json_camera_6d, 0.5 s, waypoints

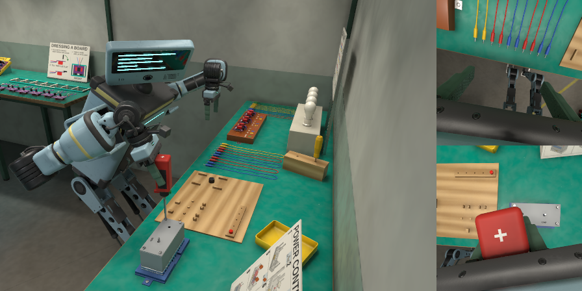R -164 92 933, 39 84 37, -7 42 -90, 42. L -31 -154 1525, -3 90 43, -32 40 -86, 110. Base. Camera 732, 4 -90 -43
{"right": {"position": [-0.164, 0.092, 0.933], "rotation": [0.918, -0.328, -0.223, -0.068, 0.423, -0.904], "gripper": 0.042}, "left": {"position": [-0.031, -0.154, 1.525], "rotation": [0.948, 0.164, -0.272, -0.316, 0.401, -0.860], "gripper": 0.110}, "base": [0.000, 0.000, 0.000]}

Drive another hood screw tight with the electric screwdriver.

{"right": {"position": [-0.163, 0.100, 0.936], "rotation": [0.922, -0.325, -0.208, -0.054, 0.426, -0.903], "gripper": 0.020}, "left": {"position": [-0.031, -0.153, 1.524], "rotation": [0.948, 0.171, -0.269, -0.316, 0.398, -0.861], "gripper": 0.110}, "base": [0.000, 0.000, 0.000]}
